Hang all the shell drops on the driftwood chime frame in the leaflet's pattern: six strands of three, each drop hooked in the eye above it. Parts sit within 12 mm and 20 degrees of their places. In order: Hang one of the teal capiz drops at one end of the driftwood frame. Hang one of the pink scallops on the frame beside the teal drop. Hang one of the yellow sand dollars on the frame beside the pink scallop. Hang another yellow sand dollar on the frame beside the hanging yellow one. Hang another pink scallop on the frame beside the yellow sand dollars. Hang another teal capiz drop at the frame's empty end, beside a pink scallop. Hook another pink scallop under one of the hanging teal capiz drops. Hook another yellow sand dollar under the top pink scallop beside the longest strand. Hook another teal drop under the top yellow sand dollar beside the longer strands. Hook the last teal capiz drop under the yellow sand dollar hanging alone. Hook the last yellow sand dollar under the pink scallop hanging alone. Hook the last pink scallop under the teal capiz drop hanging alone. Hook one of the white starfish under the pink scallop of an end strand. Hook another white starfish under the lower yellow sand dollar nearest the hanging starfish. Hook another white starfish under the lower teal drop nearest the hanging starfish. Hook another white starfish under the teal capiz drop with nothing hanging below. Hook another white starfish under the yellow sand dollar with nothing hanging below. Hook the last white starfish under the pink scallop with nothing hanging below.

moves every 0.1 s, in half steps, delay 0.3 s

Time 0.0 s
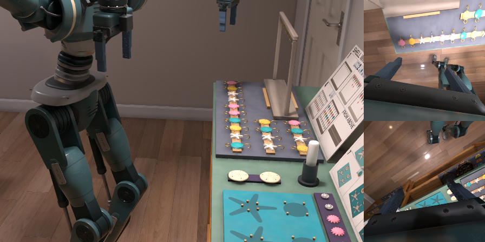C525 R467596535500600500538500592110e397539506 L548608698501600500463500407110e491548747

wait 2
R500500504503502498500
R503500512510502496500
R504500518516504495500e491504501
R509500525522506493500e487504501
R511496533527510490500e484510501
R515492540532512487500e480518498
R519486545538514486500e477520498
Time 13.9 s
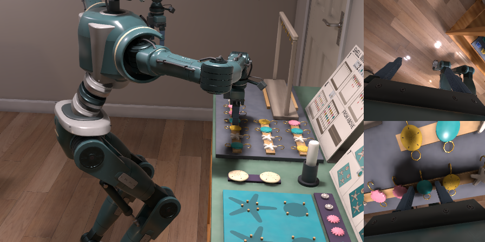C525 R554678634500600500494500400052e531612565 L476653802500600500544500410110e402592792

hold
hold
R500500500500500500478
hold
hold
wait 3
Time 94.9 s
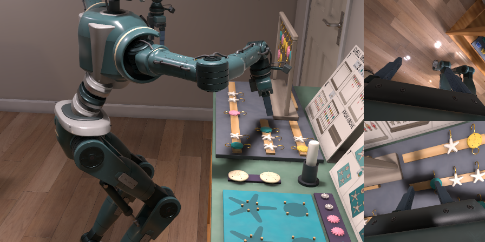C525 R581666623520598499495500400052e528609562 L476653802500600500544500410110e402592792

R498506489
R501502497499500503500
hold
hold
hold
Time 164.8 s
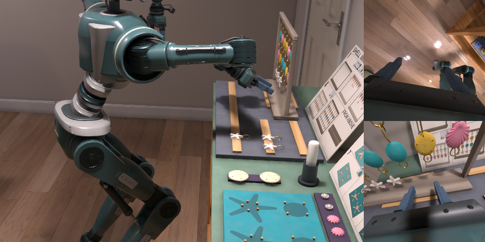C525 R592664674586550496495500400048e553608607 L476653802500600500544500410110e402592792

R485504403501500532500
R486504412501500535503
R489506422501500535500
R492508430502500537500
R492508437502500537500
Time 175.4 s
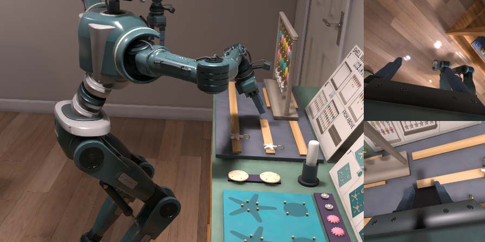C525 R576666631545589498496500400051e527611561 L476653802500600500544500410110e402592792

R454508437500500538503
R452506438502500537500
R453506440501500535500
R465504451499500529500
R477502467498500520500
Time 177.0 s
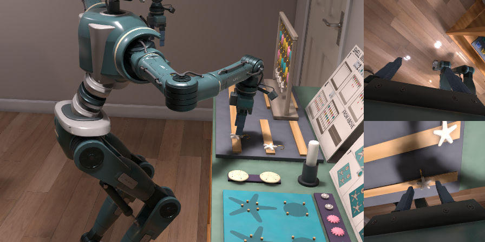C525 R553673602488599501494500400055e507618548 L476653802500600500544500410110e402592792

R500510500
hold
hold
R500504500501500502480
hold
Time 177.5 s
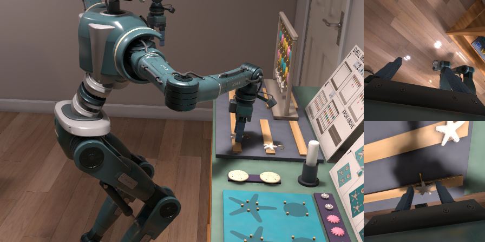C525 R553678602488599501494500400055e508618548 L476653802500600500544500410110e402592792

hold
hold
hold
hold
R498486501500500493500
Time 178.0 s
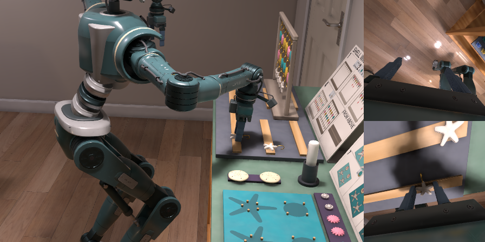C525 R553678602488599500494499400043e508618548 L476653802500600500544500410110e402592792

R499470503499500484500
R505456508500500474500
R515452517499500468500e486510497
R528464534498500466500
R540480553498500466500
R545490561499500465500
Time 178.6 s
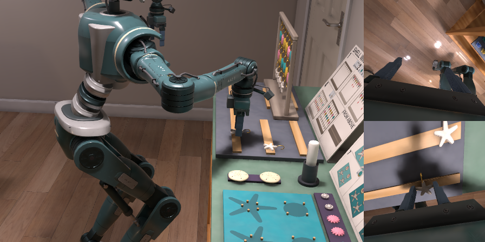C525 R554671603503600500494500400043e504620547 L476653802500600500544500410110e402592792

R548490562499500465500
R548490562499500465500
R549492564499500465500e555474536
R548492562499500465500e557468542
R548490562499500465500e559472546
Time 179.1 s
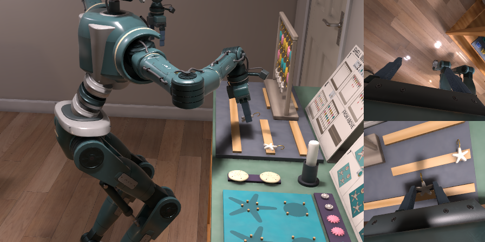C525 R565666616532595498494500400043e513616551 L476653802500600500544500410110e402592792

R548488562498500466500
R546490563498500466500
R542490564499500465500
R539490563499500465500
R532492563497498464500
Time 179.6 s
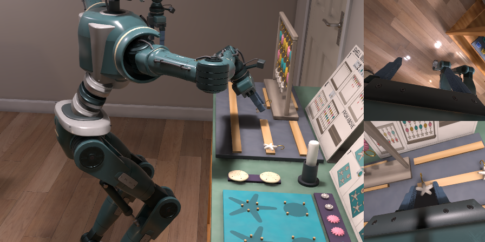C525 R580663636564576496494500400043e533609567 L476653802500600500544500410110e402592792

R526496564497500464500
R521496565499500465500
R521496565499500465500
R518494564499500465500
R518494564498500466500e527514585
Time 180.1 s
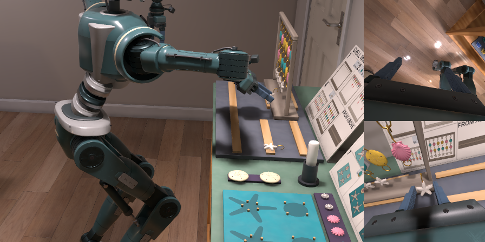C525 R589661654586550495494500400043e547610588 L476653802500600501544500410110e402592792

R524496554498500466500e519514573
R529498539498500471500e511512556
R527498521499500479500e506508532
R522498505
R513500499501500497500
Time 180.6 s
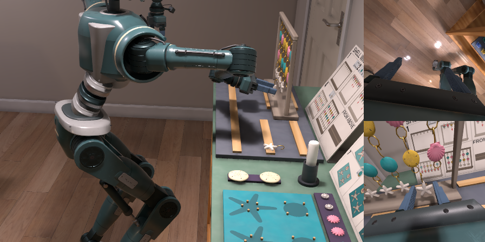C525 R595660669597522495495500400043e553613606 L476653802500600500544500410110e402592792

hold
hold
hold
hold
R506500499496500500500
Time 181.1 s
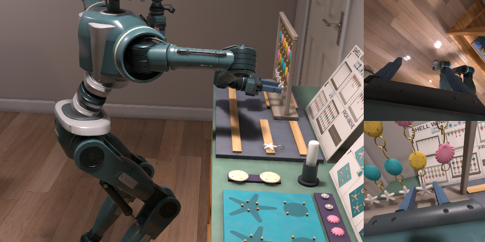C525 R599660671599512495495500400043e554615610 L476653802500600500544500410110e402592792

R515500498493500500500
R518500498
R517500501
R514504500
R509508499
R504512500
R502512499
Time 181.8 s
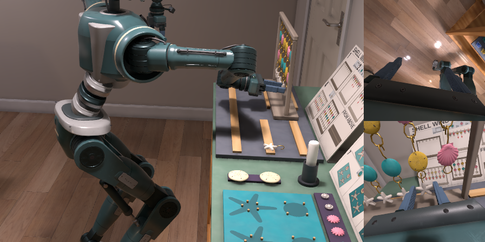C525 R603660671599512494495497400043e554614610 L476653802500600500544500410110e402592792

R500510500
R498508501
hold
hold
hold
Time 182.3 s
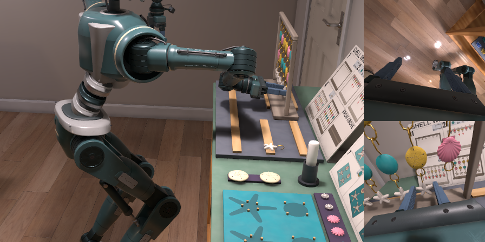C525 R604662671599512495495497400043e554616610 L476653802500600500544500410110e402592792

hold
hold
R500502500500500500510
R500502500500500500505
hold
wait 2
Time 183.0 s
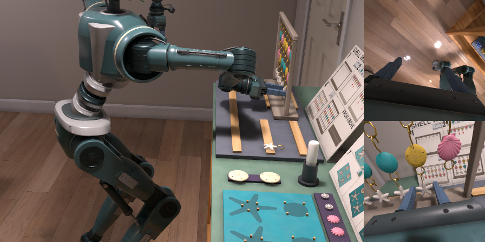C525 R604663671599512495495497400049e554616611 L476653802500600500544500410110e402592792

hold
hold
hold
R484500501501500509500
R468500498500500519500
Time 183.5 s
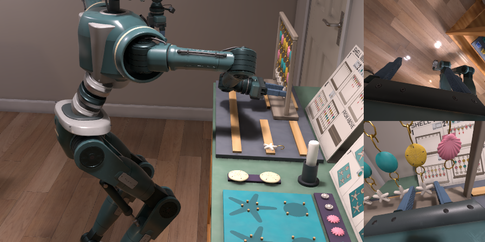C525 R604663671599512495495497400048e554616611 L476653802500600500544500410110e402592792

R458500489502500527500
R455502476502500534500
R465500458502500537500
R474502443502500537500
R479504435502500537500
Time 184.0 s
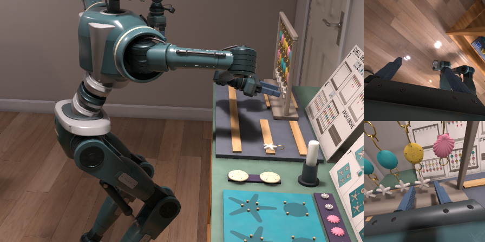C525 R596663669595531495495497400048e553613605 L476653802500600500544500410110e402592792

R479502435502500537500
R479502435502500537500
R480502434502500537500
R483504428503500536500
R486504424503500536503
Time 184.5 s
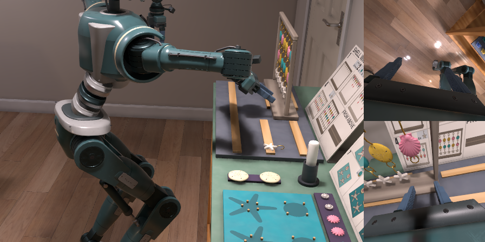C525 R590664653580560495496498400048e546609587 L476653802500600500544500410110e402592792

R487506419502500537500
R489508415502500537500
R490508412502502537500
R490508412502502537500
R490508412502500537500
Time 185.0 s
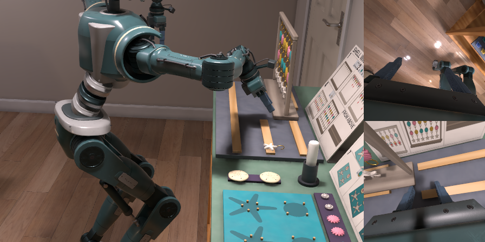C525 R585665632554584497496499400051e532610565 L476653802500600500544500410110e402592792

R490508412502500537503
R490506412501500535500
R489506410499500536504
R489506410500500538500
R491506416501500535500
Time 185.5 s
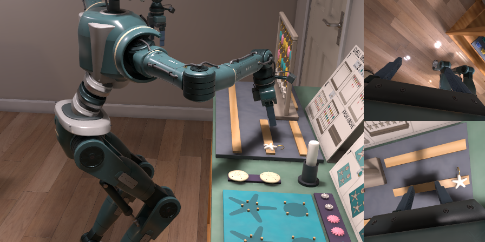C525 R581668605518598499495500400054e517614554 L476653802500600500544500410110e402592792

R492504434501500528500
R495502454500500519500
R497502476499500510500
hold
R500500500
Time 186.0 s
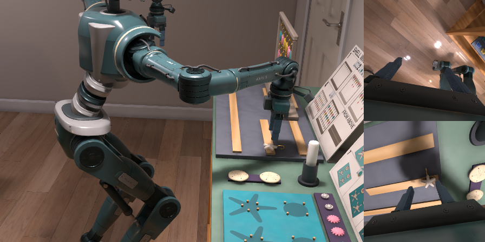C525 R578669585489599501495501400055e516614553 L476653802500600500544500410110e402592792

hold
hold
R498520501
R497538499500502500500
R497538499
R498528501
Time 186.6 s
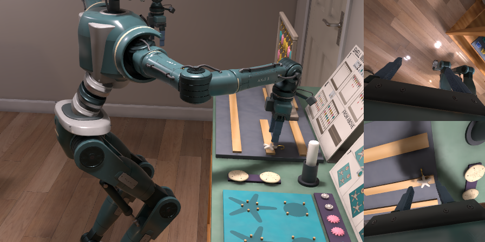C525 R578669585488599501495500400055e517614553 L476653802500600500544500410110e402592792

R500522500
R500518500
R500510500
R500504500
hold
